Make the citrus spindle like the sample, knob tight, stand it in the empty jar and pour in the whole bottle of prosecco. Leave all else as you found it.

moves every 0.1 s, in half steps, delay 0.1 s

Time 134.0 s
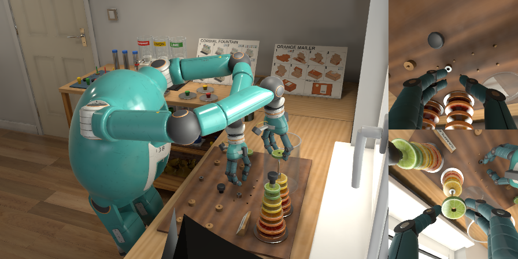C527 R556665522515598510452499588042t500470645i512529647m488529647e482619481 L526706544508598484574505567022t500520646i512481647m488481647e534621623

R500502498 L498500496
R500506496 L497498492
R500512496 L490494479
R500516498 L487486469
R500520498 L488472473e494480477
R500526500 L495460486e495472492
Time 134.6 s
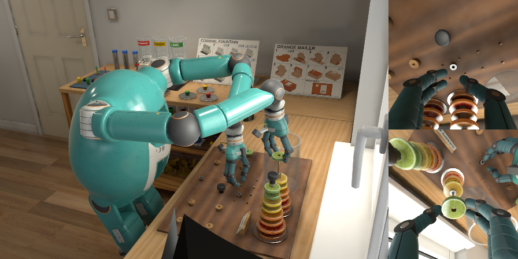C527 R556668522515598510452498588042t500470645i512529647m488529647e482621481 L524704540508598484574505567022t500520646i512481647m488481647e534621619

R500540502 L505468508e501478516
R500552500 L512492529500498502500e505494533
R500550500 L512524529e506512527
R500540500t500503500 L507546515e503524508
R500528500t500501500i500499500m500499500 L498554498
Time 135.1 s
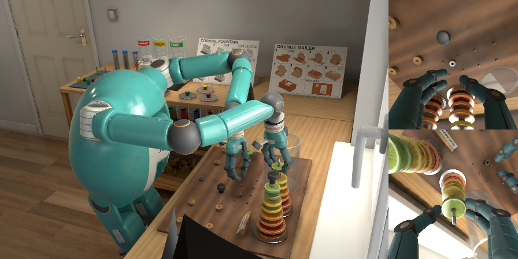C527 R556679522515598510452498588042t500470645i512529647m488529647e482626479 L525700543507598484574506567022t500520646i512481647m488481647e534618622

R500516500t500499500i500501500m500501500 L493546485
Rt500498500i500502500m500502500 L495530488
Rt500496500i500504500m500504500 L497514494
Rt500495500i500505500m500505500 L500504498
Rt500494500i500506500m500506500
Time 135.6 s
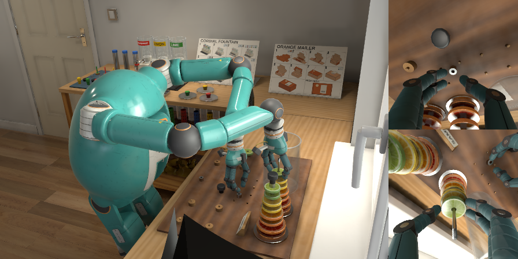C527 R556683522515598510453499588046t500468646i512531647m488531647e482628479 L525710541507598484574505567022t500520646i512481647m488481647e534624618

Rt500495500i500505500
hold
hold
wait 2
R500498500 L500506500
R498494498 L500514500
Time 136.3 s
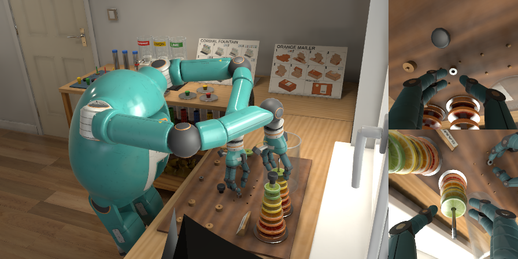C527 R556683522515598510453499588058t500462646i512537647m488537647e482628479 L525710541507598484574506567022t500520646i512481647m488481647e534624618

R490486495 L498526500
R477480492 L498534500498502498500
R451478486500498500500 L500530500
R427480484500494500500t500504500i500496500m500496500 L500518500t500496500i500505500m500504500
R407484484500484502500t500512500i500488500m500488500e447484435 L500508498t500495500m500505500
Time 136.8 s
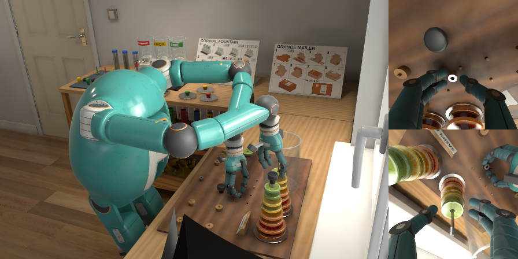C527 R550679520515598510452499588058t500462646i512537647m488537647e479626474 L524717541508598483574505567022t500520646i512481647m488481647e534628618

R399490489502472502500t500512500i500488500m500488500e443486437 Lt500495500i500505500m500505500
R400498497502464504500t500512500i500488500m500488500 Lt500495500i500506500m500505500
R405502504502462504500t500502500i500498500m500499500 Lt500495500m500505500
R415506513502462502500t500504499i500497499m500497499 Lt500495500i500506500m500505500
R420510521502462502500t500505500i500495500m500495500 Lt500500499i500503500m500500499
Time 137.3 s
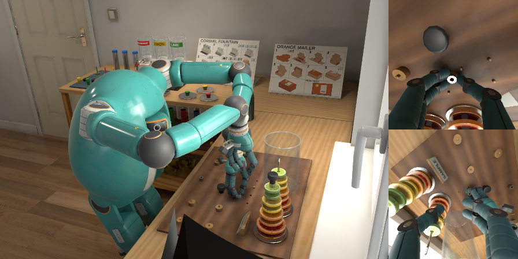C527 R524676518511598513432498573033t500475646i512525647m488524647e464624459 L524718541508598483574506567011t500514646i512486647m488487647e534629617

R425514530502462504500t500505499i500496499m500496499 Lt500496498i500503498m500504498
R431518536502462504500 Li500503498
R434522545502462502500i500499500m500499500
R437524551502462502500t500503500i500498500m500498500
R439528559502462504500t500501501i500498501m500498501
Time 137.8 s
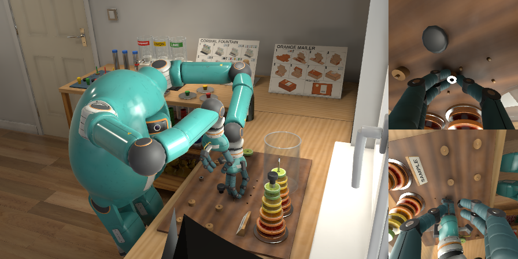C527 R504681527505598517410497544025t500479645i512521646m488521646e460626455 L524718541508598483574506567010t500514645i512487646m488487647e534629617

R442532567502464504500t500501500i500499500m500499500
R444538571502468502500t500502500i500498500m500498500
R444542571502474502500t500499500i500499500m500499500e541526540
R453542558502484500500e535524535
R466538541e524526526
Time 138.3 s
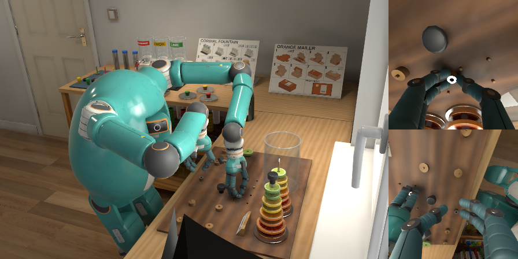C527 R488690545497598518401494514021t500481645i512519646m488519646e469633463 L524718541508598483574506567010t500514645i512487646m488487647e534629617

R480528522
R491514507
hold
hold
R500500500
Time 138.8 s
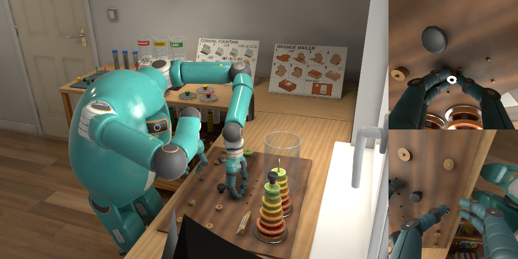C527 R483696551497598519401494512022t500480645i512519646m488519646e472637466 L525718541508598483574505567010t500514645i512487646m488487647e534629617

hold
L500500500
L500496500
L500488500
L506466497
L513444493e498462502
L521422488500504500500
